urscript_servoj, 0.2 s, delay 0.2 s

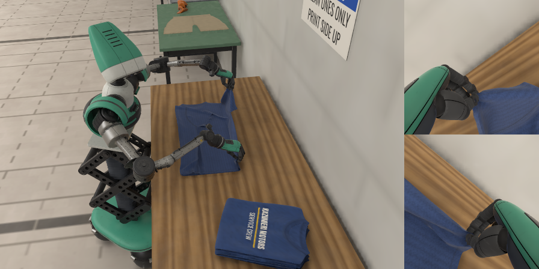R joints 62 41 -56 95 35 -56 37, 647 -140 873, 23 5 -97, 95 22 24, 0, tips 14 45 122, 16 59 126, 3 55 125, -13 50 122, -28 52 109. L joints 62 68 -41 107 48 -73 45, 590 356 983, 17 4 -99, -96 -22 -17, 0, tips 21 -52 120, 23 -61 127, 5 -46 121, -12 -50 122, -28 -52 109. Torso joints 215. Base. Camera 646 -1492 2019, -10 80 -60, 99 10 -3
servoj([1.0794, 0.7156, -0.9811, 1.6608, 0.6058, -0.9776, 0.6533]) # right
rq_move(255) # right
set_thumb([0.014, 0.045, 0.122]) # right
set_index([0.016, 0.059, 0.126]) # right
set_middle([0.003, 0.055, 0.125]) # right
set_ring([-0.013, 0.050, 0.122]) # right
set_little([-0.028, 0.052, 0.109]) # right
servoj([1.0761, 1.1786, -0.7240, 1.8675, 0.8298, -1.2673, 0.7916]) # left
rq_move(255) # left
set_thumb([0.021, -0.052, 0.120]) # left
set_index([0.023, -0.061, 0.127]) # left
set_middle([0.005, -0.046, 0.121]) # left
set_ring([-0.012, -0.050, 0.122]) # left
set_little([-0.028, -0.052, 0.109]) # left
set_torso([0.215])
set_base([0.000, 0.000, 0.0000])

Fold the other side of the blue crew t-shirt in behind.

servoj([1.0804, 0.7161, -0.9809, 1.6603, 0.6102, -0.9793, 0.6509]) # right
set_thumb([0.019, 0.073, 0.106]) # right
set_index([0.020, 0.036, 0.116]) # right
set_middle([0.005, 0.046, 0.121]) # right
servoj([1.0772, 1.1789, -0.7231, 1.8649, 0.8381, -1.2681, 0.7838]) # left
set_thumb([0.020, -0.074, 0.106]) # left
set_index([0.019, -0.035, 0.115]) # left
set_middle([0.005, -0.044, 0.120]) # left
set_ring([-0.012, -0.049, 0.122]) # left
set_little([-0.028, -0.051, 0.109]) # left
